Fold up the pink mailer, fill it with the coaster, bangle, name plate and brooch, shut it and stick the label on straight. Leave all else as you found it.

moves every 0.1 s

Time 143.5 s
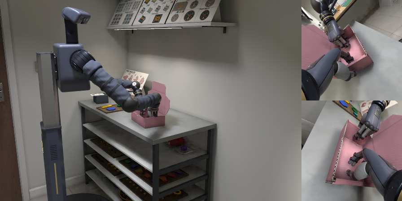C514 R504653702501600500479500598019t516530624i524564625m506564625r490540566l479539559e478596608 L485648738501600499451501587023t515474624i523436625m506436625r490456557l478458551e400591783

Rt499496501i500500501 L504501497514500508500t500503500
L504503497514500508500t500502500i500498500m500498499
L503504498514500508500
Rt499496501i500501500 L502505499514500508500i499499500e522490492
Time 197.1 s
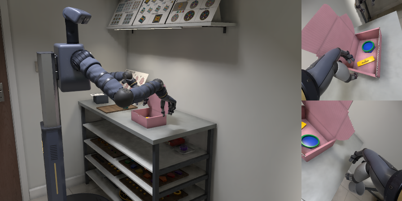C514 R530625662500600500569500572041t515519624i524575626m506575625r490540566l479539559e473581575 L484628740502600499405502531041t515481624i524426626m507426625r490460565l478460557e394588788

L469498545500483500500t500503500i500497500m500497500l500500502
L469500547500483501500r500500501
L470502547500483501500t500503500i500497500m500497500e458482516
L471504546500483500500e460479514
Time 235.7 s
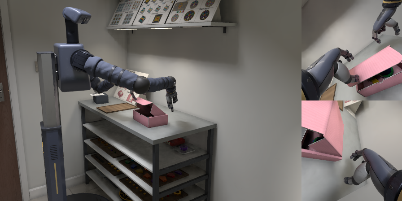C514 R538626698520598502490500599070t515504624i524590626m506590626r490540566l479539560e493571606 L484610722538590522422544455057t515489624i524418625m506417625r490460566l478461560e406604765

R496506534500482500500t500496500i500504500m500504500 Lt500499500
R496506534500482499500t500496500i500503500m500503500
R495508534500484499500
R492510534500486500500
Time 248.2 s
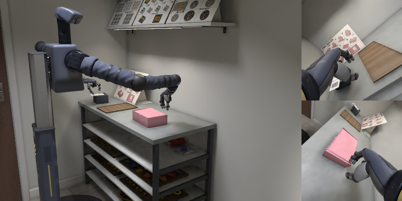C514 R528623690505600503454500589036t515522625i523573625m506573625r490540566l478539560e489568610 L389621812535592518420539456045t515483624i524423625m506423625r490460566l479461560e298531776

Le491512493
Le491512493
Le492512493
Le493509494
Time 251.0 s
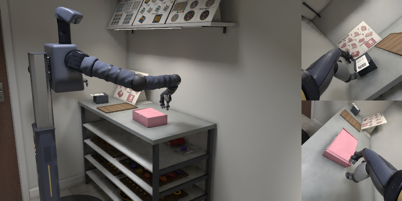C514 R528623690505600503454500589036t515522625i523573625m506573625r490540566l478539560e489568610 L355620848549584524424554464040t515480624i524426625m506426625r490460566l479461560e289570759

L505516502504500490500t500495499i500502499m500502499r500500499
L508521502506500488500t500498500i500503500m500502500
L509524502506500487500t500496500i500502500m500502500
L509525502506500486500t500499500m500502500
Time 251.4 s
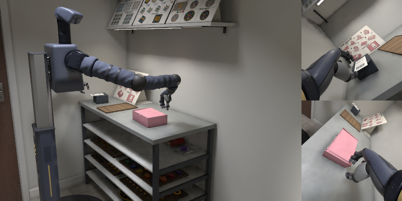C514 R528623690505600503454500589036t515522625i523573625m506573625r490540566l478539560e489568610 L359628849562572530435569468034t515477624i524428625m506428625r490460566l479461560e297586758

L510524503506500487500t500497500
L511521503506499488500t500493498i500504499m500504499r500499498l500499498
L512514504505499490500t500498500i500504500m500504500r500500501l500499500
L512509504503500493500t500498501m500504501r500500501
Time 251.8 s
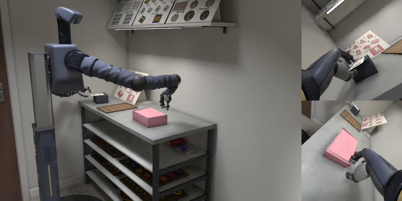C514 R528623690505600503454500589036t515522625i523573625m506573625r490540566l478539560e489568610 L364636851574556537450583475026t515472623i524431625m506432624r490460565l478461558e310598760

L511505505502500495500i500503501m500503501l501500501
L510504505502500496500t500499500i500500501m500501500
L508502504502500496500t500493498i500504499m500504498r500500499l500500499
L506501503t500499500i500502500m500501500r499500500l500501500
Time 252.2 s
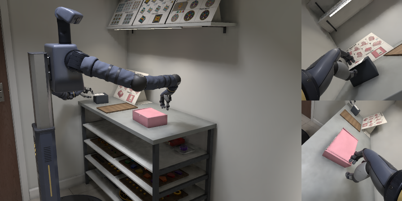C514 R528623690505600503454500589036t515522625i523573625m506573625r490540566l478539560e489568610 L369638853578550538455587478023t515472624i524433626m506434625r490460566l479461559e319601763

Lr499500500
L500500500500500500500t500503501r500500501l500500501
Lm500499500
Lt500495500i500506500m500505500
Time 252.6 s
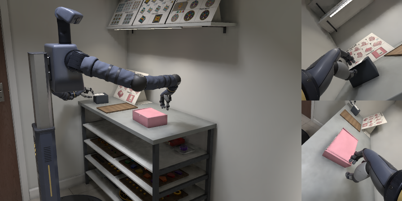C514 R528623690505600503454500589036t515522625i523573625m506573625r490540566l478539560e489568610 L370638854578549538456587478022t515471625i524435626m506435625r490460566l478461560e320601764

hold
Lt500494500i500506500m500505500
Lt500495500i500506500m500505500
Lt500495500i500506500m500505500
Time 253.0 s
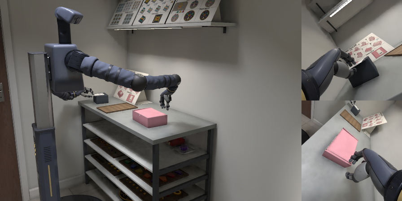C514 R528623690505600503454500589036t515522625i523573625m506573625r490540566l478539560e489568610 L370638854578549538456587478009t515465625i524442626m506441625r490460567l478461560e320601764

Lt500495500i500507500m500505500
Lt500495500i500506500m500505500
Li500502499m500505500
Lt500493497i498505497m500502498r500500499l501500499
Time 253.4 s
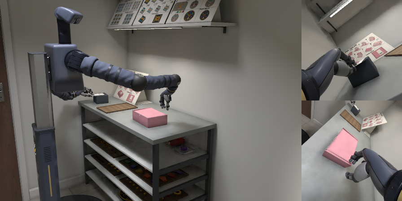C514 R528623690505600503454500589036t515522625i523573625m506573625r490540566l478539560e489568610 L369638854578549538457587478001t515462625i524447627m506446626r490460567l478461560e319601764

Lt501486494i498507496m500504496r500500497l501500497
Lt502481492i498509496m499506496
Lr500500497l501500497
L499501499t502485494m499507497r500500497l501500497
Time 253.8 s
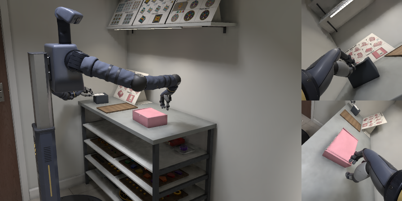C514 R528623690505600503454500589036t515522625i523573625m506573625r490540566l478539560e489568610 L370637854579548539457588479000t515459624i525447626m506446625r490460564l479461557e320601764

L498499499i497511496r500500497
L495496497r500500497l500500498
L491493496r500500497l500500498
L489487495
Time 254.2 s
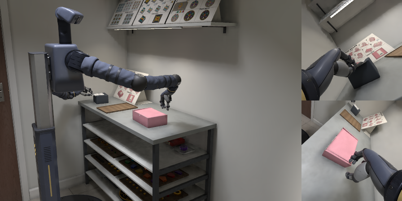C514 R529623690504600503454500589036t515522625i523573625m506573625r490540566l478539560e489568610 L368636853578549538456587478000t515458623i525448626m506447624r490460560l479461554e317601762

L490480495499500502500r500499497l500499498
L490472495498500504500e473490487
L488462495498500505500
L488460494498500505500
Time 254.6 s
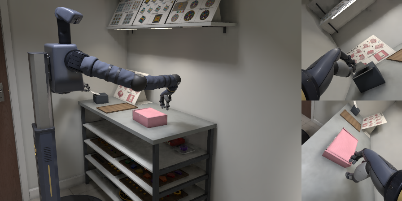C514 R528623690505600503454500589036t515522625i523573625m506573625r490540566l478539560e489568611 L363624851576554537452584476000t515458623i524449626m506447624r490460557l479460552e305596756

L491467495498500503500i497508496r499499499l500499499
L494480497499500502500
L498492499
Lr500498499
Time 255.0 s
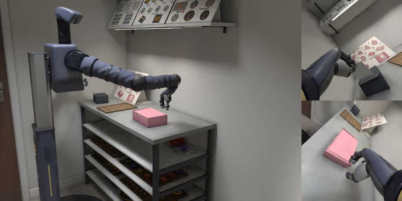C514 R528623690505600503454500589036t515522625i523573625m506573625r490540566l478539560e489568610 L360614849573558536448582474000t515458623i523448625m506447624r490459556l478459551e297589754

hold
hold
hold
hold
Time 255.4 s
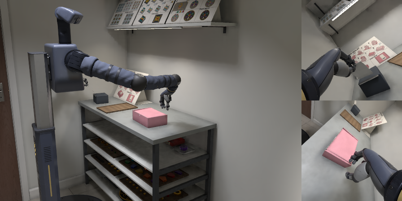C514 R528623690505600503454500589036t515522625i523573625m506573625r490540566l478539560e489568610 L360614849573557536449582474000t515458623i523448625m506447624r490457556l478459551e297589754

L500500499
hold
hold
L506497495499500502500
L515494490498500504500
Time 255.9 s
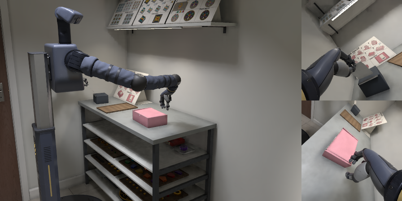C514 R528623690505600503454500589036t515522625i523573625m506573625r490540566l478539560e489568610 L361614849573558536448582474000t515458623i523448625m506447624r490457556l478459551e296589753

L527489484497500507500
L536485478496501510500e483476499
L542483474495501512500e482465506
L544483473494500512500e485455516
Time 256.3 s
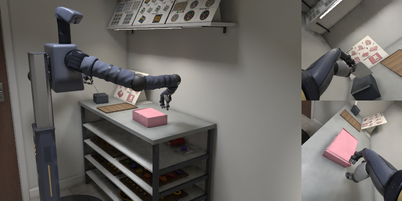C514 R528623690505600503454500589036t515522625i523573625m506573625r490540566l478539560e489568610 L376608839564570531437571469000t515458623i523448625m506447624r490457556l478459551e289578753

L544484471495500511500e491449523
L543486469496500510500e499446528
L542491466497499506500
L540495463498499503500
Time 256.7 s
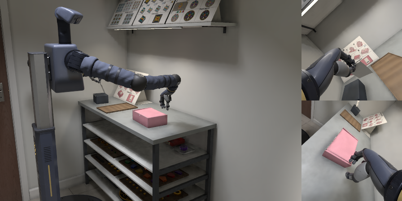C514 R528623690505600503454500589036t515522625i523573625m506573625r490540566l478539560e489568610 L395603826553581526428559464000t515458623i523448625m506447624r490457556l478459551e288556764

L537497462
L536499460500499499500
L536500460
L536500460e528490529
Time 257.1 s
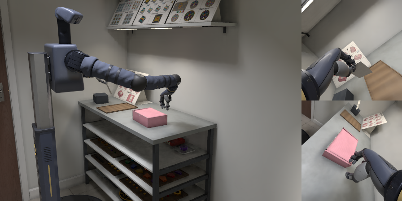C514 R528623690505600503454500589036t515522625i523573625m506573625r490540566l478539560e489568610 L412602808552581526428559463000t515458623i523448625m506447624r490457556l478459551e295551774

L536500460501499500500e538483536
L536500460e548485538
L536500460501499499500t502487495
L536500460500499499500
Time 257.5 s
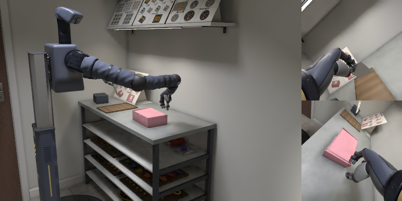C514 R528623690505600503454500589036t515522625i523573625m506573625r490540566l478539560e489568610 L428603790553580528429560463000t515458623i523448625m506447624r490457556l478459551e315545790

Re500500500 L536500460500499499500e566506526
L537500460
L536500459500498500500
L536499460501498499500
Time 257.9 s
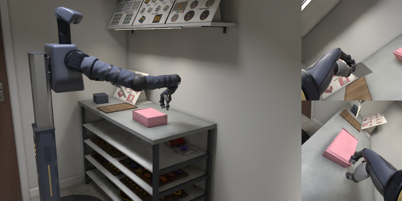C514 R528623690505600503454500589036t515522625i523573625m506573625r490540566l478539560e489568610 L445603773553580529430560461000t515458623i523448625m506447624r490457556l478459551e345549799

L536500459e575512497
L536500459501499499500e574511490
L535502459502499496500e568518483
L533506458504499493500e563525476
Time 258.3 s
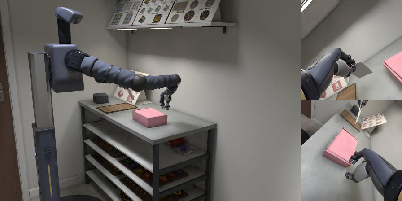C514 R528623690505600503454500589036t515522625i523573625m506573625r490540566l478539560e489568610 L461603755555577531433563461000t515458623i523448625m506447624r490457556l478459551e377556796

L531510457506499490500e559529469
L530513457507500488500e553532462
L529515456508500486500e547533457
L529515456508500485500e537538454
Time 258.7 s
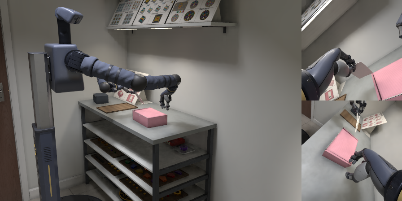C514 R528623690505600503454500589036t515522625i523573625m506573625r490540566l478539560e489568610 L476608736567563539446578468000t515458623i523448625m506447624r490457556l478459551e402569780

L529514456508500486500e522546453
L528514456508500486500e512549451
L527514458508500486500e505546450
L525513462507500487500e500541451
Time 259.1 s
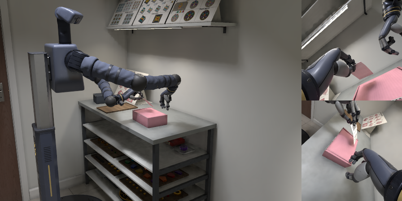C514 R528623690505600503454500589036t515522625i523573625m506573625r490540566l478539560e489568610 L489613717578542547464591478000t515458623i523448625m506447624r490457556l478459551e409590758

L519510472505500491500e498529461
L513507483504501494500e497518474
L506504493e498509488
L501502499
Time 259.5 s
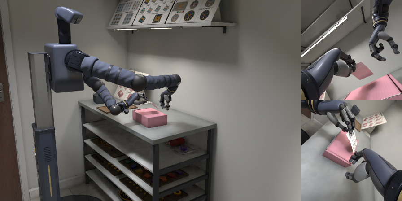C514 R528623690505600503454500589036t515522625i523573625m506573625r490540566l478539560e489568610 L496616709582531549473595484000t515458623i523448625m506447624r490457556l478459551e408599746

hold
hold
hold
hold
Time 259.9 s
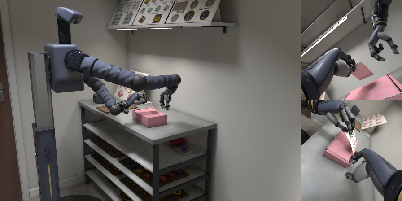C514 R528623690505600503454500589036t515522625i523573625m506573625r490540566l478539560e489568610 L496616709582531548473595484000t515458623i523448625m506447624r490457556l478459551e408599746

hold
L500500501
hold
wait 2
L501504501
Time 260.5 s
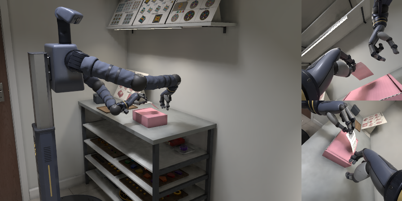C514 R528623690505600503454500589036t515522625i523573625m506573625r490540566l478539560e489568610 L496617709582531548473595484000t515458623i523448625m506447624r490457556l478459551e408599746

L502509502t501488496
L502513502
L502516501
L500515500
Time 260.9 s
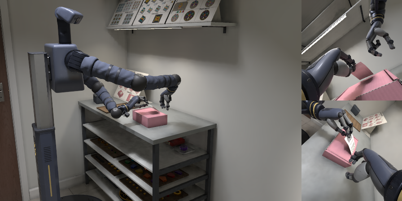C514 R528623690505600503454500589036t515522625i523573625m506573625r490540566l478539560e489568610 L497623710582531548473595484000t515458624i523448625m506447624r490457556l478459551e407600744

L497513498
L495513497
L494514497
L494515497
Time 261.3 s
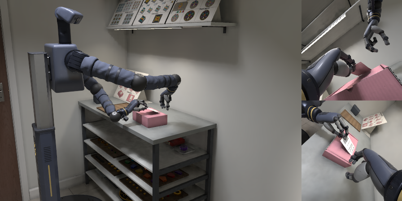C514 R528623690505600503454500589036t515522625i523573625m506573625r490540566l478539560e489568610 L495629708582531548473595484000t515458624i523448625m506447624r490457556l478459551e406603741

L495515497
L496512498
L498508499t501490497i499507498m500505498
Lt500497499i500502499m500502499
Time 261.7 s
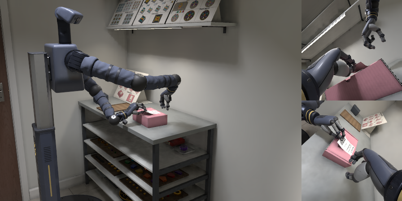C514 R528623690505600503454500589036t515522625i523573625m506573625r490540566l478539560e489568610 L493633708582531548473595484000t515459624i524448626m506447625r490457556l478459551e404605738

L500498500t500501500i500499500m500499500
L501496501t500502500i500498500m500498500
L501496501t500500499i499500500m500500499
L501496501t500501500i499499500m500499500
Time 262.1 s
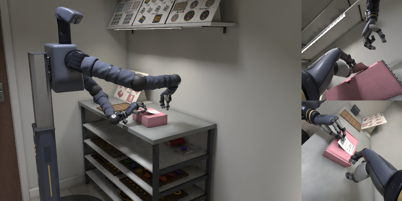C514 R528623690505600503454500589036t515522625i523573625m506573625r490540566l478539560e489568610 L494632708582531548473595484000t515460624i524447626m506446624r490457556l478459551e404605738

L501497501t500506500i500493500m500494500r500500501l500500501
L500498500t500512501i500488501m500490501r500502504l500500503
Lt500513501i500490500m500492501r500501503l500501503
Lt500511500i500495500r500502506l501502505
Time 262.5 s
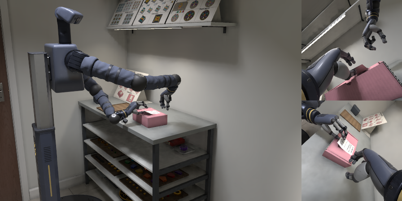C514 R528623690505600503454500589036t515522625i523573625m506573625r490540566l478539560e489568610 L494631708582531548473595484018t515470624i523437626m506437625r490459559l478459553e405605739

Lt501507499r500501505l500501503
Lt501504500r500500504l500500503
R495501505 Lr500500502l500500502
R488503512 Lt500500501r500500502
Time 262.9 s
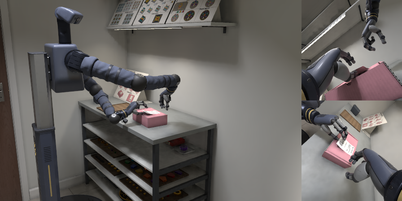C514 R527623692505600503454500589036t515522625i523573625m506573625r490540566l478539560e489568611 L494631708582531548473595484025t515476624i523436626m506436625r490459564l478460558e405605739

R479505520 Ll501500501
R472507528500501500500 Lt501498500r500500502l501500501
R468509532 Lt501498500
R468510532 Lt501497500
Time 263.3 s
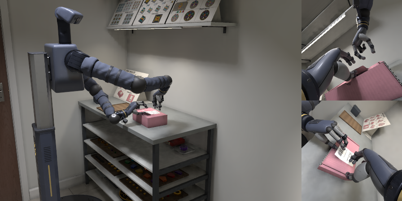C514 R514627704505600502455500589036t515522625i523573625m506573625r490540566l478539560e488572613 L494631708582531548473595484023t515474624i523436626m506436625r490460566l479460559e405605739

R474511529e499505514 Ll500501501
R481514523500501500500 Lt500497500
R487516518
R491517514
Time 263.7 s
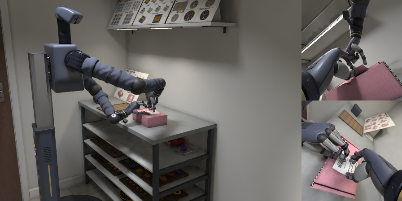C514 R506633713505600502455500590036t515522625i523573625m506573625r490540566l478539560e487574620 L494631708582531548473595484020t515471624i523436626m506436625r490460566l479461560e405605739

R495515509
R497513504
R499511501
R500512499
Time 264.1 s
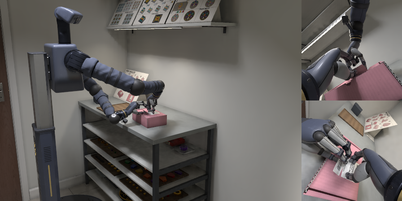C514 R505636715505600503456500590036t515520624i523571625m506573625r490540566l478539560e486577623 L494631708582531548473595484022t515473625i523436626m506436625r490460566l479461560e405605739

R500513499i501501501 L502500501497500504500
Ri501502501 L504499502493500511500t501497499
L505499503492500515500t501497499
Rt500502500 L505499503491501516500t501497499
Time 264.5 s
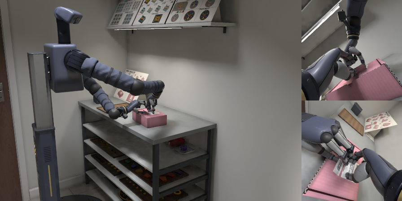C514 R505636716505600503456500590037t515520624i524570625m506573625r490540566l478539560e486577623 L494631708575549544458587475020t515471624i523436626m506436625r490460566l479461560e404604743

Ri500504501 L505499503491501516500
Rt500503500 L505499502491500515500
L504499502493500511500
Ri501505501 L503500501497500505500t501500500
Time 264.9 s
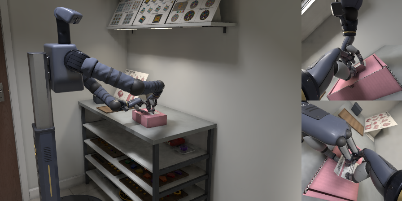C514 R505636716505600503456500590037t515520624i523570625m506573625r490540566l478539560e486577623 L495631709565566537443575466019t515470624i523436626m506436625r490460566l479461560e403603747

Rt500504500
hold
Ri501506501 Lt501500500
hold
Rt499504500 Lt501501501
L503502502
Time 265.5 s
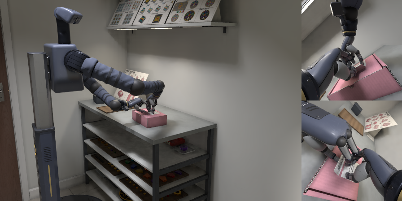C514 R505636715505600503456500590036t515521625i524571625m506573625r490540566l478539560e486577623 L495631709565567538443575466019t515470624i523436626m506436625r490460566l479461560e403602747

Ri501506501 Lt502501501
hold
Rt499504499 Lt500500499
Lt499499500
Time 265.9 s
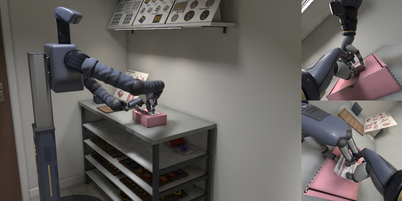C514 R505636715505600502456500590036t515521625i524572625m506573625r490540566l478539560e486577623 L496632709565567538443575466020t516471625i523436626m506436625r490460566l479461560e403602747

Ri500506501 L501501501
L499501500t499500500
L496501498
Ri501507501 L494501497e500500501
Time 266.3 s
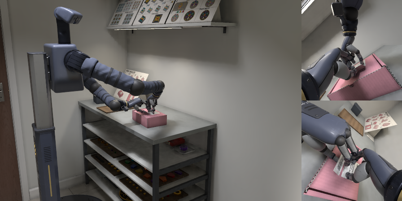C514 R505636715505600503456499590036t515521624i523572625m506573625r490540566l478539560e486577623 L494632708565567537443575466020t515471625i523436626m506436625r490460566l479461560e403603747

L492501497
L491501495
L490502495
Rt499504500 L495501497
